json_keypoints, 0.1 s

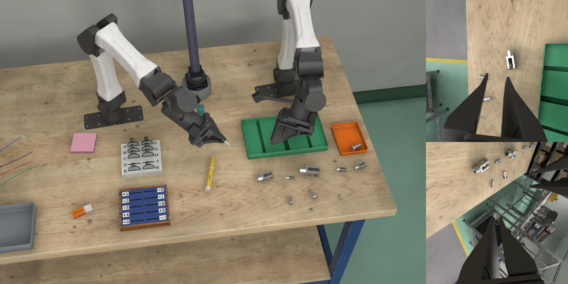R 365 13 179, 43 69 -58, -24 71 66, 8. L 384 162 160, 38 -37 -84, -84 23 -48, 26. Camera 1292 -172 1394, -60 10 -79, 20 98 -2
{"right": {"points": [312.8, -68.9, 249.0, 368.4, 3.2, 169.5, 361.5, 23.5, 188.2]}, "left": {"points": [338.1, 207.2, 261.3, 364.8, 167.6, 148.9, 403.4, 157.0, 171.1]}}

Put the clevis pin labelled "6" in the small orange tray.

{"right": {"points": [312.9, -68.9, 249.1, 367.4, 6.2, 172.4, 362.6, 20.4, 185.5]}, "left": {"points": [330.8, 195.1, 267.6, 359.3, 140.5, 162.1, 396.8, 131.8, 186.6]}}
